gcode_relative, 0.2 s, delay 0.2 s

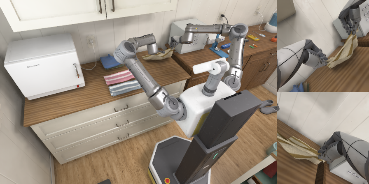R 715 -209 630, 31 -1 -95, 95 -4 31, 0, tips 16 39 135, 26 54 136, 6 55 136, -11 51 131. L 708 -7 630, 40 -19 -90, -81 39 -44, 0, tips 17 -44 135, 26 -58 137, 7 -57 137, -11 -52 132. Base. Camera -358 633 1375, 63 -31 -71, -42 -91 3

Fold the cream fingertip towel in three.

T1 G91 G1 X-17.4 Y7.2 Z19.1 A-0.1 B-1.9 C0.4 S0.0
T2 G91 G1 X-15.9 Y8.2 Z18.8 A0.1 B-0.6 C0.7 S0.2
